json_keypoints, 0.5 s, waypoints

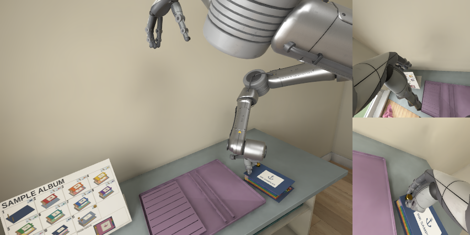R 491 -113 63, 1 -4 -100, 21 -98 4, 13, tips 16 36 134, 26 66 135, 6 65 135, -11 45 61. L 691 75 706, 0 0 -100, -100 0 0, 104, tips 9 10 133, 25 -112 135, 6 -113 135, -11 -113 131. Base. Camera 379 609 690, 51 -77 -38, -86 -48 -18
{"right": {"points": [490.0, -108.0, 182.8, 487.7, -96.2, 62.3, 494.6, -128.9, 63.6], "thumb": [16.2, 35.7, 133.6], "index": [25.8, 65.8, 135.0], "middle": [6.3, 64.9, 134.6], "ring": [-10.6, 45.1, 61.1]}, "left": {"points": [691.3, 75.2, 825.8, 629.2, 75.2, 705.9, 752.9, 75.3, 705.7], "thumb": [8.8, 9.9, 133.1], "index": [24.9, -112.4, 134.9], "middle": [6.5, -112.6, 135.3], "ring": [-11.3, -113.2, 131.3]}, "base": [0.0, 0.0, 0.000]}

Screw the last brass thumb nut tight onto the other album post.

{"right": {"points": [494.7, -109.9, 183.0, 498.4, -105.7, 62.7, 485.8, -121.1, 63.4], "thumb": [16.2, 52.8, 127.6], "index": [24.0, 56.1, 131.8], "middle": [5.9, 57.2, 131.0], "ring": [-11.6, 47.1, 60.1]}, "left": {"points": [691.1, 75.1, 825.8, 629.1, 75.2, 705.9, 752.8, 75.2, 705.8]}}
